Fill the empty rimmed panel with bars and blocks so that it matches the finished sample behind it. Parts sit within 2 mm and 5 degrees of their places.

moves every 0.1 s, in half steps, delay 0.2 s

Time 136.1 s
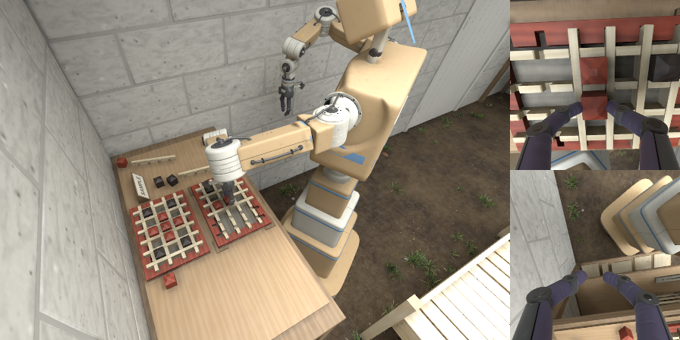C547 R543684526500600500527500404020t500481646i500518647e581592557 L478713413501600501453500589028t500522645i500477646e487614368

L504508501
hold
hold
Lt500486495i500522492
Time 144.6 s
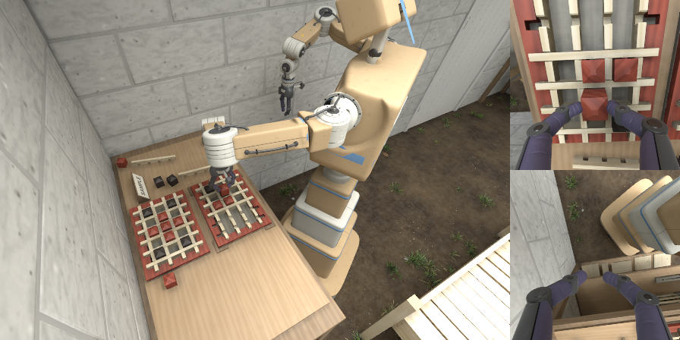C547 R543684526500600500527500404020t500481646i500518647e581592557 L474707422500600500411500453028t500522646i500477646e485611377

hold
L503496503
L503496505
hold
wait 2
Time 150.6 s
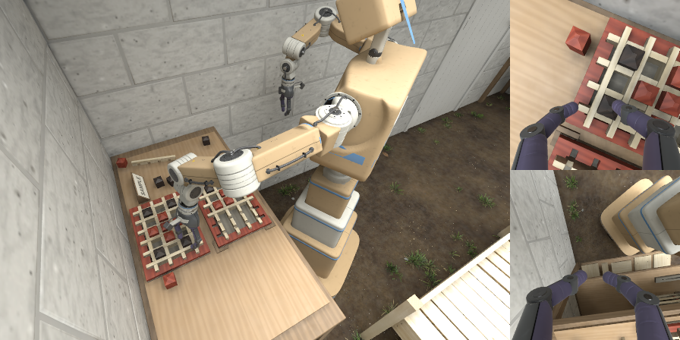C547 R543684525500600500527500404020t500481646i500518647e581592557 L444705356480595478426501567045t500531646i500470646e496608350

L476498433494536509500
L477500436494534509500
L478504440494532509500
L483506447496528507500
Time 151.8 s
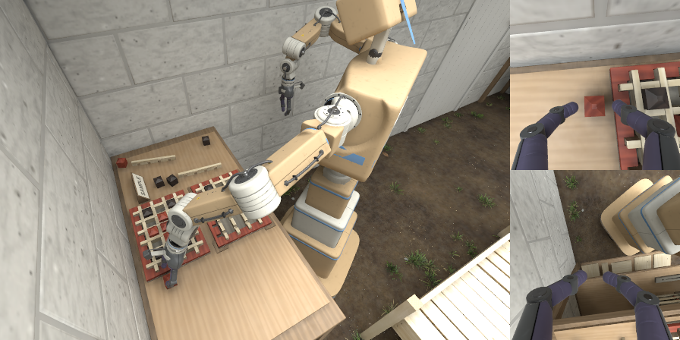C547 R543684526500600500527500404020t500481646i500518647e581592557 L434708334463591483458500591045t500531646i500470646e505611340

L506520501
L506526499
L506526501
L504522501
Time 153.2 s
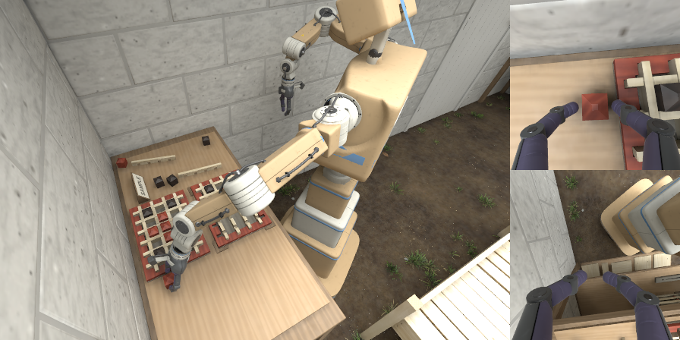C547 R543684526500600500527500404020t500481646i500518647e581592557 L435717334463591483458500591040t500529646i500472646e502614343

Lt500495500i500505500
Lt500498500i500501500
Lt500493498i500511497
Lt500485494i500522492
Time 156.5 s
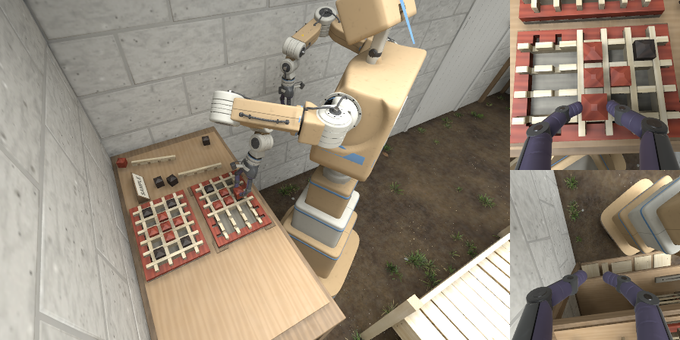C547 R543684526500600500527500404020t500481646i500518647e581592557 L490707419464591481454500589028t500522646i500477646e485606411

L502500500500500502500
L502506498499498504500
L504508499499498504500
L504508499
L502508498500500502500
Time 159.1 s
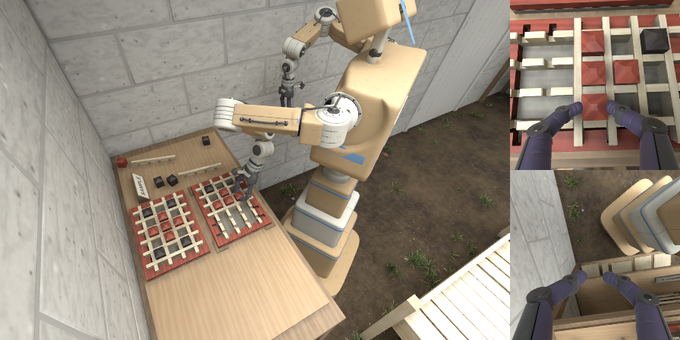C547 R543684526500600500527500404020t500481646i500518647e581592557 L490715419462590480453499588028t500522646i500477646e486613413

Lt500486495i500521492
Lt500496499i500506499
L502500500t500501500i500499500
Lt500503500i500497500
Lt500505500i500495500
Lt500507500i500493500
Lt500508500i500492501
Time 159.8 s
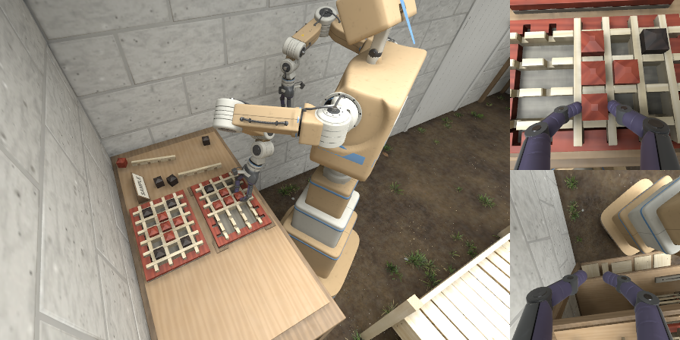C547 R543684526500600500527500404020t500481646i500518647e581592557 L490715419462590480453500588033t500525646i500475646e486613413

Lt500505500i500492501
Lt500501500i500492501
Lt500499500i500492501
L502494498i500493502
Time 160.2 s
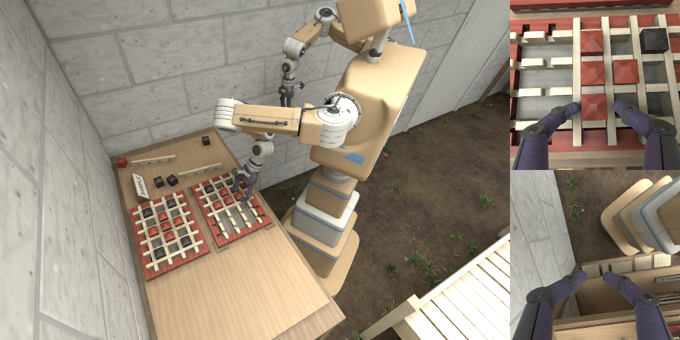C547 R543684526500600500527500404020t500481646i500518647e581592557 L490715419462590480453500588044t500532646i500471646e486613413

L504476499i500494502
L505460507500500498500i500499501
L511454535504500493500i500504499
L517454563507500485500i500505499
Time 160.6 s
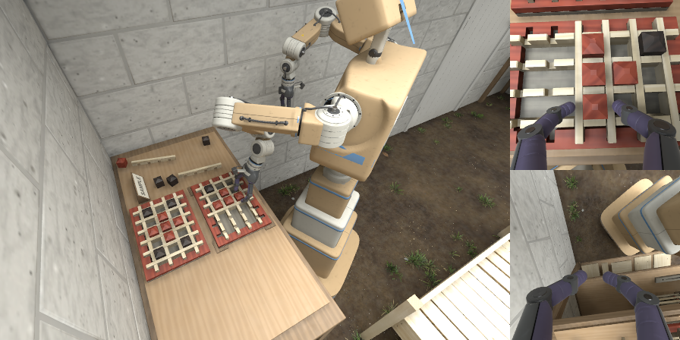C547 R543684526500600500527500404020t500481646i500518647e581592557 L490711419463591481453500588050t500531646i500465647e486610413

L521454580510500482500
L522454585510500482500
L522452587511500480500
L521452589511500480500
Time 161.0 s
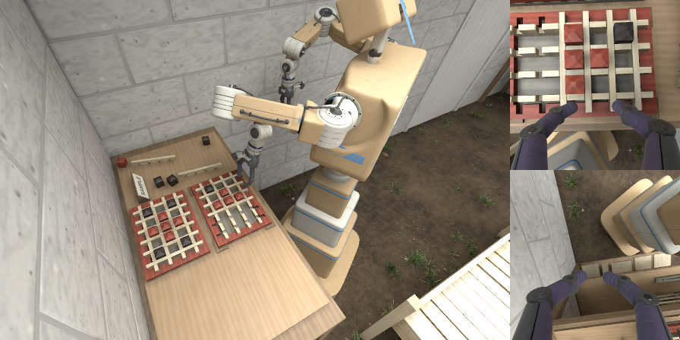C547 R543684526500600500527500404020t500481646i500518647e581592557 L494702435474596486453500588045t500531646i500469646e487601415

L524452587511500480500
L522452585511500480500e512470519
L521456580511500480500
L521460574510498482500
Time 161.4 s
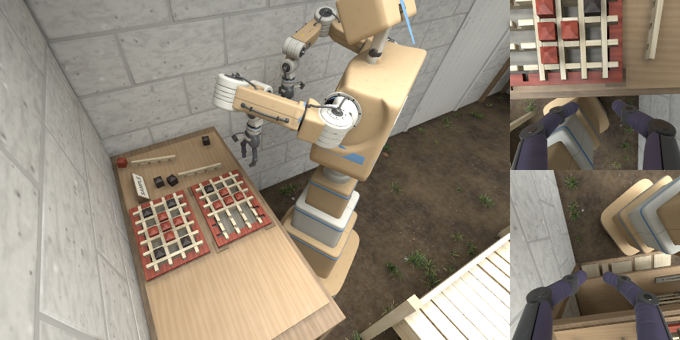C547 R543684526500600500527500404020t500481646i500518647e581592557 L499692454489599493453501588045t500531646i500469646e489594418

L517466561509500486500
L511474543508500492500
L507486522
L505494505500500498500
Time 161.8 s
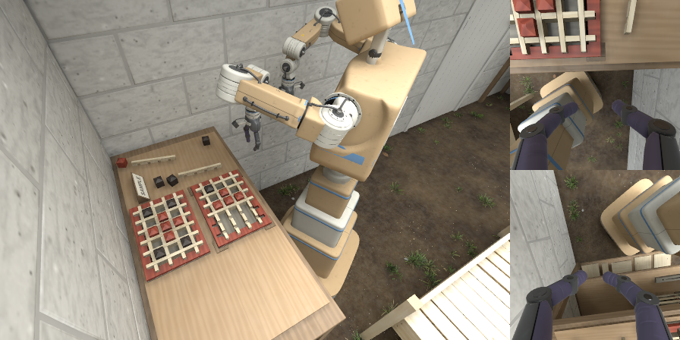C547 R543684526500600500527500404020t500481646i500518647e581592557 L503685468499600500453500588045t500531646i500469646e491592422

hold
hold
hold
hold
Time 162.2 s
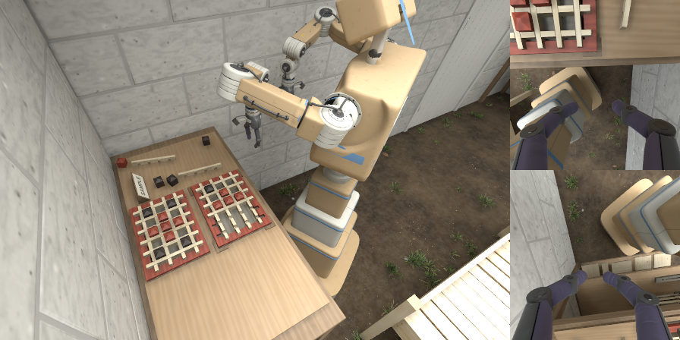C547 R543684526500600500527500404020t500481646i500518647e581592557 L503684469500600500453501588045t500531646i500469646e491591422

L501500496
L499500494
hold
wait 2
B500500503
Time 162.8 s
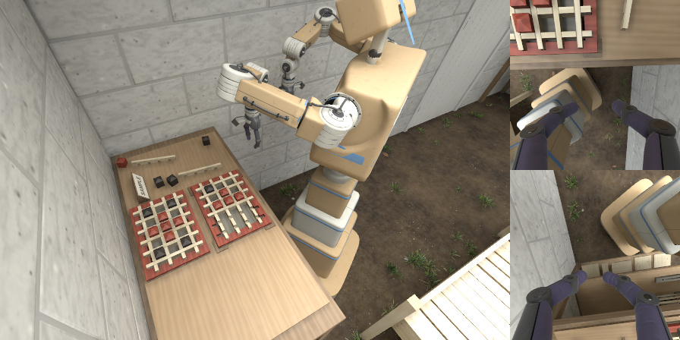C547 R543684526500600500527500404020t500481646i500518647e581592557 L503685468500600500453500588045t500531646i500469646e491592422

B499500510
L502498498 B499499521
B498498532
B497498543
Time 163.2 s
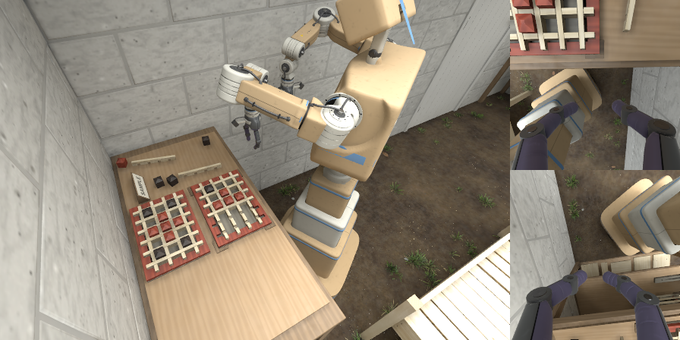C547 R541684524500600500530500405020t500481646i500518647e578592556 L503685465500600500450501587045t500531646i500469646e492592418

B497497553
B497497562
B496497568
B496497572
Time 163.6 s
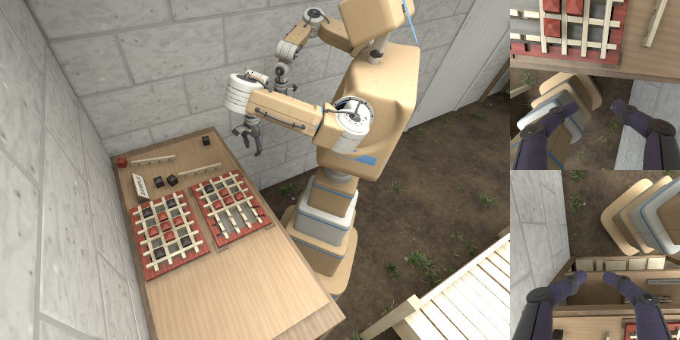C547 R532684515500600500545500410020t500481646i500518647e563592552 L503685451500600500437500578045t500531646i500469646e499592402

B496496577
B496496578
B495496579
B495496576
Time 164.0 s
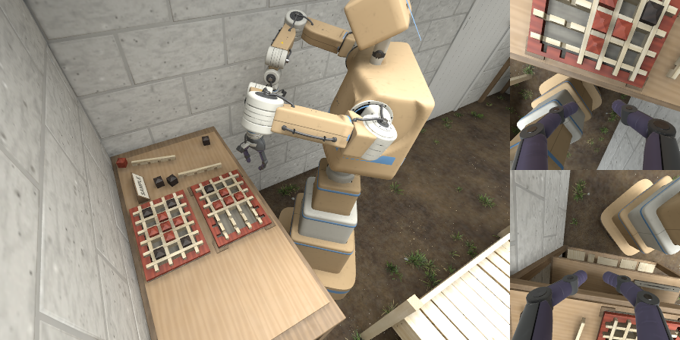C547 R521684498500600500564500423020t500481646i500518647e542592541 L507685429501600500421500562045t500531646i500469646e514592381

B496496575
B496497569
B496497563
B497498554
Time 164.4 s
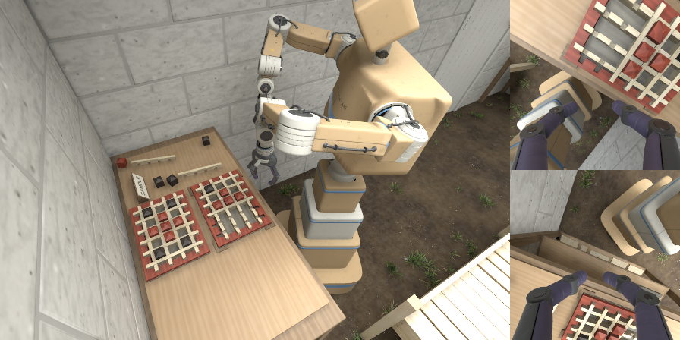C547 R514684480500600500579500439020t500481646i500518647e525592527 L516685409500600500410500543045t500531646i500469646e534592365

B498498546
B498498536
B498499525
B499499513
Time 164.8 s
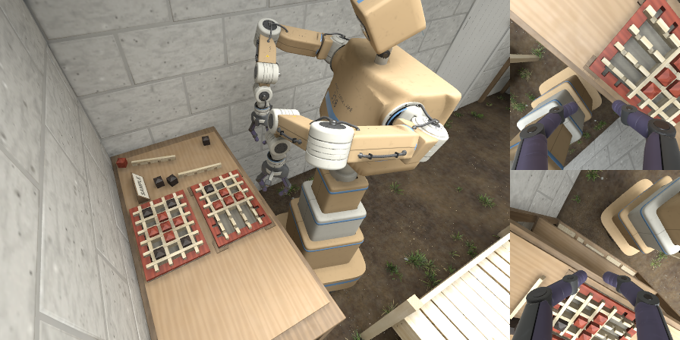C547 R512684467500600500587500451020t500481646i500518647e516592516 L523685398500600500405500530045t500531646i500469646e547592356

B500500507
B501500510
B501500520
B502500532
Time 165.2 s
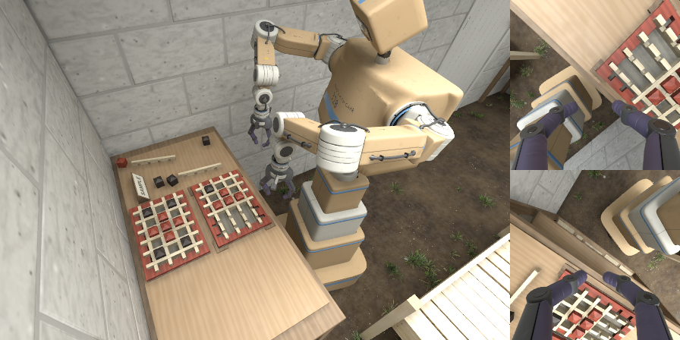C547 R511684464500600500589500454020t500481646i500518647e514592513 L525685396501600500404500526045t500531646i500469646e551592354

B503500543
B503500554
B503500562
B504500569
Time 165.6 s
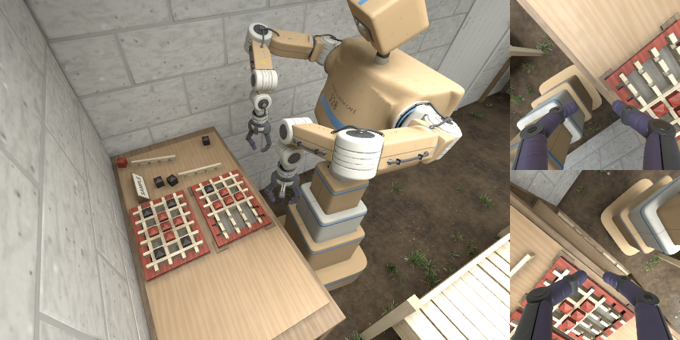C547 R509684452500600500594500465020t500481646i500518647e506592501 L532685386501600500401501514045t500531646i500469646e562592348

B505499574
B505499576
B505500580
B504501580
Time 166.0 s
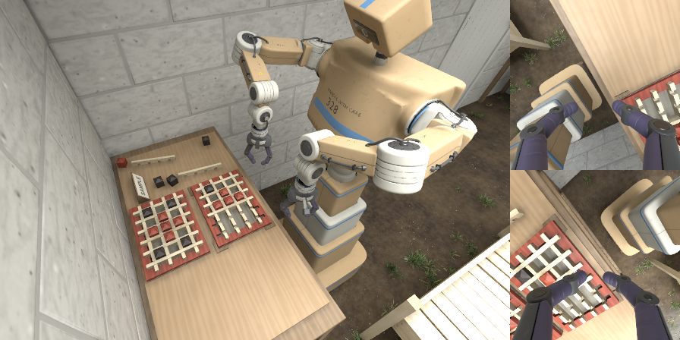C547 R509684431500600500599500486020t500481646i500518647e496592478 L546685371500600500400500493045t500531646i500469646e583592341

B504500576
B504500572
B504500569
B504500562
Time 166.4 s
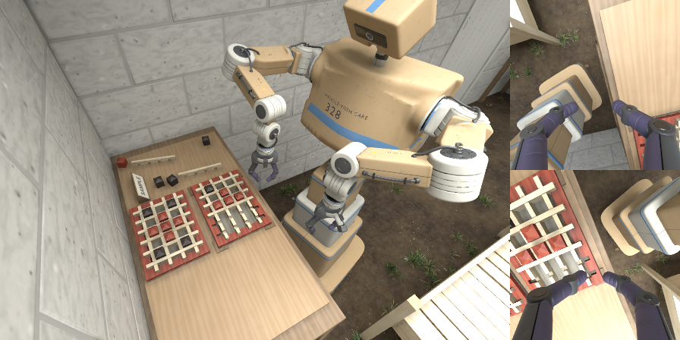C547 R515684408500600500600500509020t500481646i500518647e491592451 L564685358500600500405500470045t500531646i500469646e608592338

B503500553
B503500544
B502500534
B501500523
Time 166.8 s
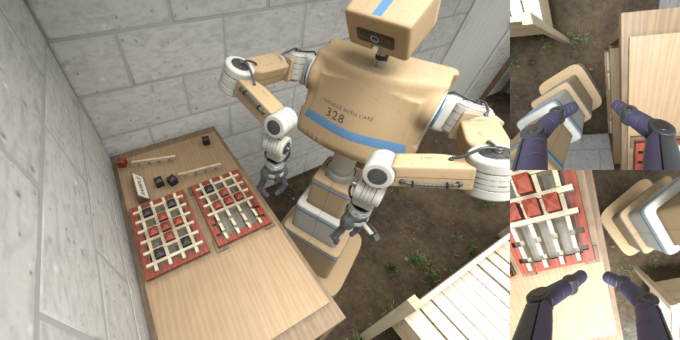C547 R522684393500600500597500526020t500481646i500518647e492592431 L579685352500600500411500454045t500531646i500469646e625592339

B500500511
hold
hold
hold
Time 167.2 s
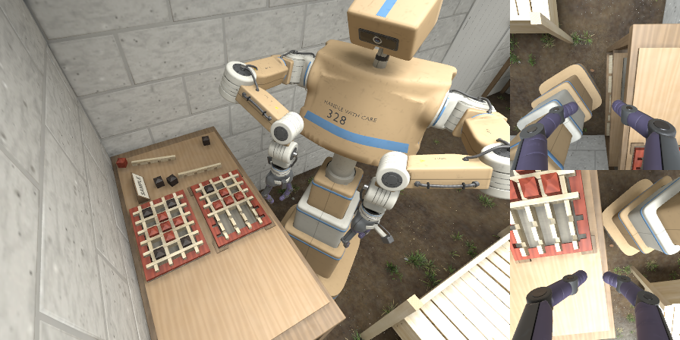C547 R525684390500600500595500530020t500481646i500518647e492592426 L583685351500600500413500450045t500531646i500469646e630592340

hold
R486506515500508500500e490498510
R469516530500516500500e477496522
R454524543500524500500e462506535
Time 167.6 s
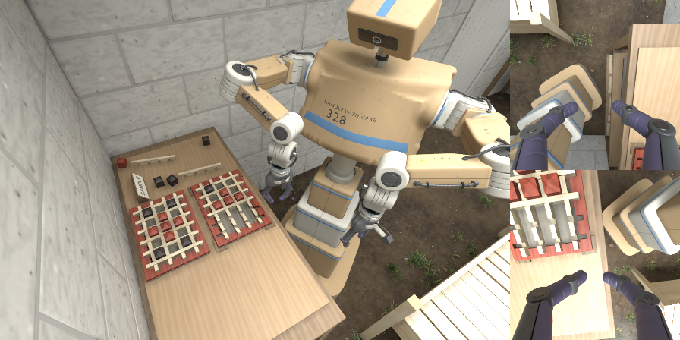C547 R523685391500600500596500528020t500481646i500518647e491592427 L583685351500600500413501451045t500531646i500469646e630592340

R446526550500530500500e451518545
R436528560500534500500e447522556
R431528561500536500500e447526562
R431526565500538500500e447528572
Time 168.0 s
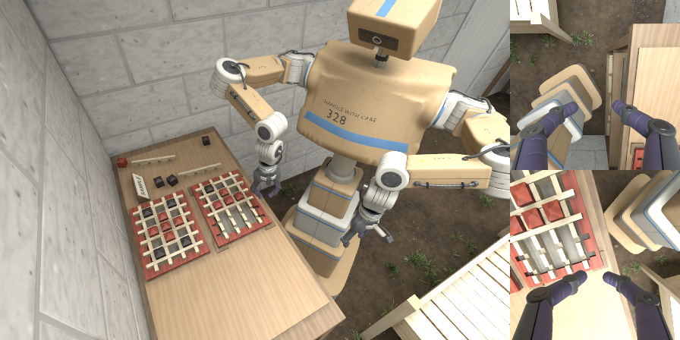C547 R511691401500600500600500507020t500481646i500518647e482594437 L583685351500600500413500451045t500531646i500469646e630592340

R431522563500538500500
R431520563500538500500
R431518561500538502500
R431516561502536502500
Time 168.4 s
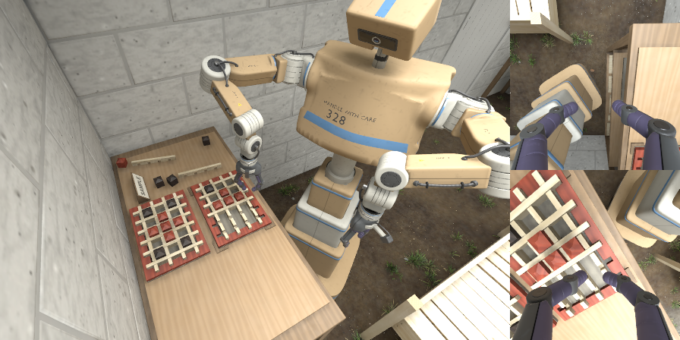C547 R496696415501600500598499478020t500481646i500518647e471600454 L583685351500600500413501451045t500531646i500469646e630592340

R429516562502538500500
R431514563500538500500
R431512563500538502500
R431510563500538502500e495504569
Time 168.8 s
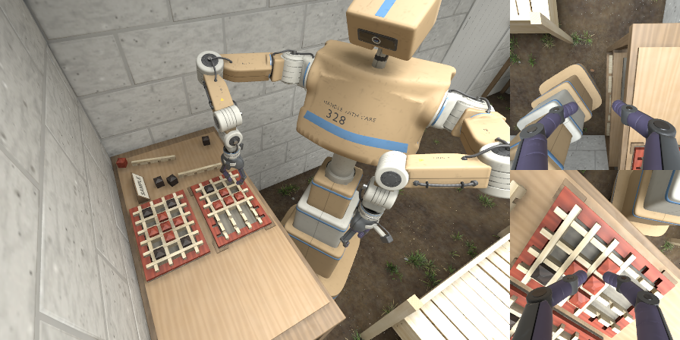C547 R479701430501600500586499449020t500481646i500518647e467603472 L583685351500600500413501451045t500531646i500469646e630592340

R431510561500538500500
R431510561500538500500
R433510561502536502500
R431508561502536502500
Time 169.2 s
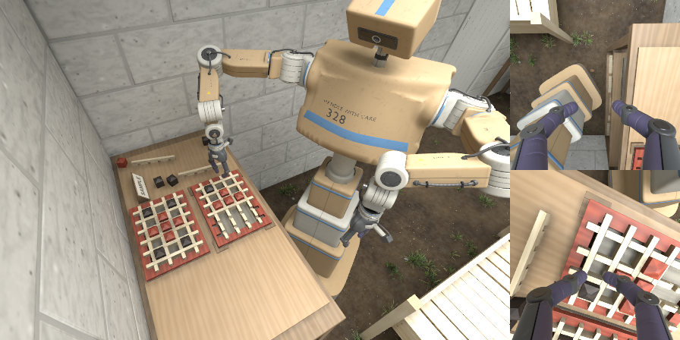C547 R465704442501600500570499429020t500481646i500518647e466605488 L583685351500600500413501451045t500531646i500469646e630592340

R434508559500536502500
R436506558500536502500
R441506555502534502500
R454504543502526500500
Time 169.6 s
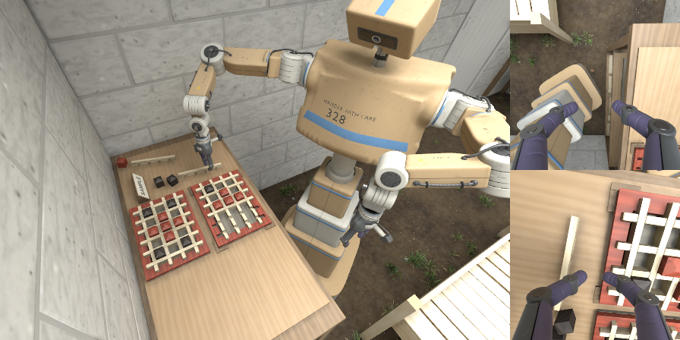C547 R450706455501600500548499412020t500481646i500518647e468607497 L583685351500600500413501451045t500531646i500469646e630592340

R466502532500518500500
R482500517500510502500
hold
R502496500
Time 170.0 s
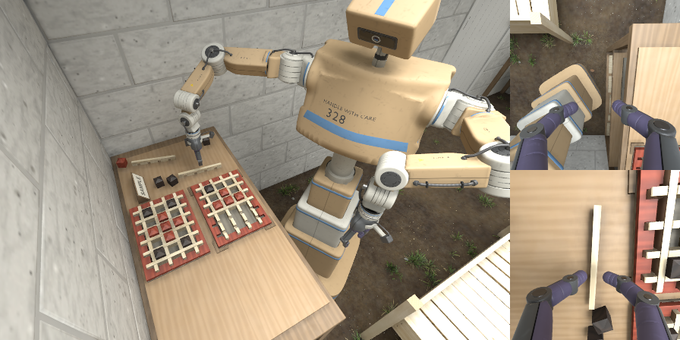C547 R442707462501600500535499406020t500481646i500518647e468608499 L583685351500600500413501451045t500531646i500469646e630592340

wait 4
R504496499
hold
hold
hold
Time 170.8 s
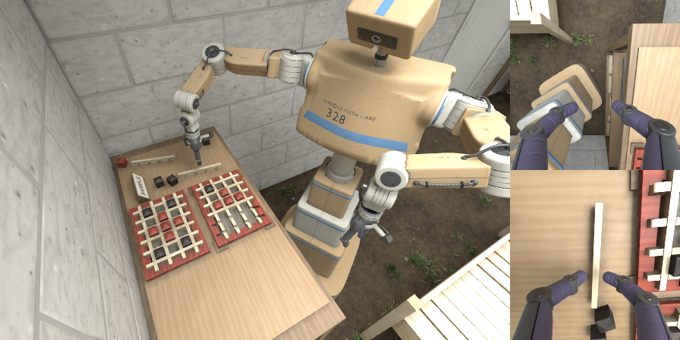C547 R442707462500600500535500406020t500481646i500518647e468608499 L583685351500600500413501451045t500531646i500469646e630592340

R502508500500502500500
R502524498
R504536499
R504540499
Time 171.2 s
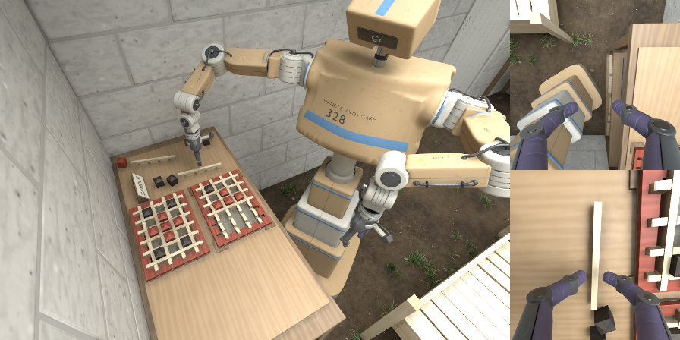C547 R442710461500600500534500406020t500481646i500518647e468609498 L583685351500600500413501451045t500531646i500469646e630592340

R504536501
R503526503
R502514500
R502504500
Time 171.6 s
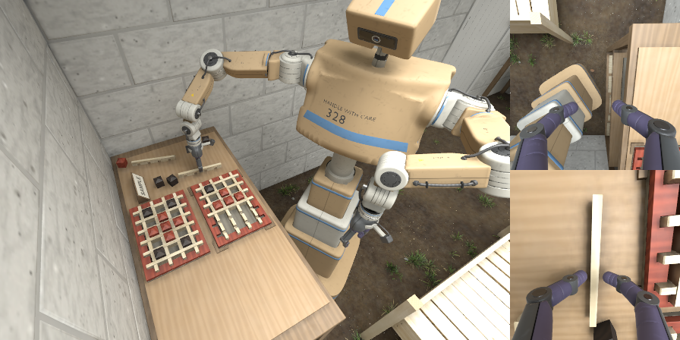C547 R442719461501600500534500406020t500481646i500518647e467612494 L583685351500600500413501451045t500531646i500469646e630592340

hold
R504498501
hold
hold
